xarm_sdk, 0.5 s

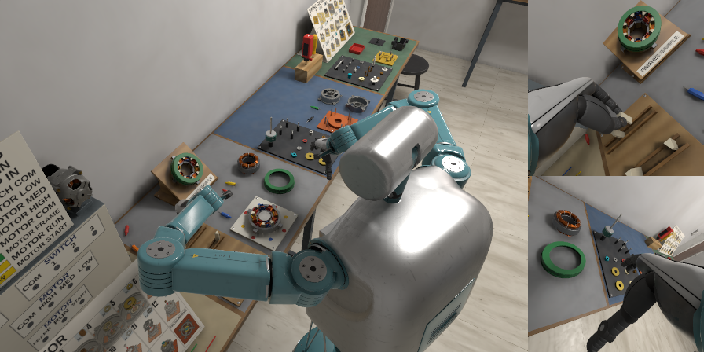R 466 -199 123, 0 0 -100, 92 -39 0, 96, tips 15 -32 111, 21 125 112, 4 125 112. L 542 289 84, 0 0 -100, -95 -32 0, 0, tips 15 -36 124, 16 -57 125, 7 -44 68. Base. Camera -190 556 1062, 56 -42 -71, -61 -80 0
right.set_servo_cartesian([466.3, -199.4, 123.4, -179.8, 0.0, 67.0])
right.set_gripper_position(850)
right.move_thumb(15.1, -31.6, 111.4)
right.move_index(21.1, 124.8, 111.7)
right.move_middle(4.0, 125.3, 112.0)
left.set_servo_cartesian([542.3, 289.2, 83.6, -179.9, -0.1, -71.1])
left.set_gripper_position(0)
left.move_thumb(15.0, -35.8, 124.1)
left.move_index(16.1, -57.2, 125.2)
left.move_middle(6.6, -43.9, 67.9)
base.move(0.0, 0.0, 0.0)

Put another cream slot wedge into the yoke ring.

right.set_servo_cartesian([466.4, -199.4, 122.8, -179.8, 0.1, 67.0])
right.move_thumb(15.2, -31.7, 111.4)
right.move_index(21.2, 124.8, 111.7)
right.move_middle(4.0, 125.1, 112.1)
left.set_servo_cartesian([518.0, 165.0, 101.1, -179.8, 0.1, -101.6])
left.move_thumb(16.2, -46.5, 120.8)
left.move_index(17.8, -47.1, 121.8)
left.move_middle(6.6, -43.9, 62.9)
base.move(0.0, -0.1, 0.0)
